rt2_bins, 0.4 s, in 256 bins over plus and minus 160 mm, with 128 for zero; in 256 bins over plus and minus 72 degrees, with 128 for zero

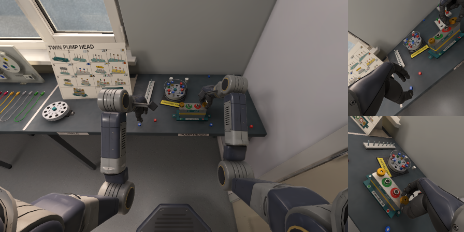R 600 -156 102, 0 0 -100, 95 31 0, 19, tips 15 30 124, 24 63 125, 7 65 125, -10 40 64, -21 39 58. L 502 140 133, -1 1 -100, -99 13 1, 31, tips 15 -24 124, 24 -70 125, 6 -70 125, -10 -40 66, -21 -39 59. Base. Head 0 52. Camera 109 0 636, 61 0 -79, 0 -100 0

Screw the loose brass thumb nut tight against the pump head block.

0 128 128 128 127 128 51 245 128 128 129 128 128 128 127 127 128 128 128 125 128 129 126 128 128 128 128 128 128 173 128 128 128 128 128 128 128 128 128 128 128 128 128 128 128 128 128 128 128 128
